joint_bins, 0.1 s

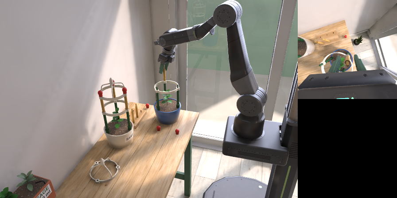R joints 14 28 81 0 55 0, 572 -198 308, 27 -7 -96, -25 -97 0, 42. Torso joints 460. Base. Camera 110 1186 988, 33 -79 -52, -94 -34 -7

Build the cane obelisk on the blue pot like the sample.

128 134 117 128 132 130 98 128 128 128 128
